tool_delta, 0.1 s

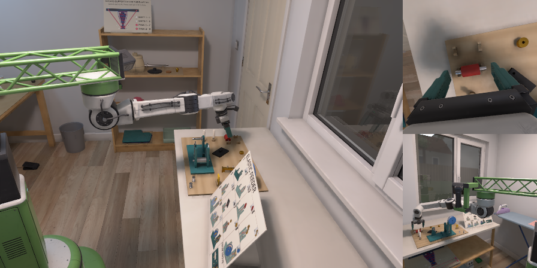R 186 781 1502, 34 94 4, 13 0 -99, 94. Base. Camera 1659, 2 47 88, 100 -3 0

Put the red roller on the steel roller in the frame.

R499500504 B500500500
